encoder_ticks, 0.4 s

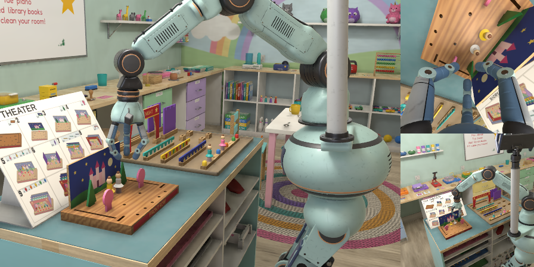R joints -40 47 77 -2 50 38, 465 402 129, 2 5 -100, 100 4 2, 36, tips 0 -26 147, 23 13 147, -22 13 146. Torso joints 309. Base. Camera -120 1361 476, 35 -90 -25, -93 -36 2
1598,2585,2919,2022,2612,2485,36,0,-26,147,23,13,147,-22,13,146,309,0,0,2048

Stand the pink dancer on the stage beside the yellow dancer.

1667,2470,3128,2025,2524,2371,36,0,-25,147,23,13,146,-23,14,146,309,0,0,2048
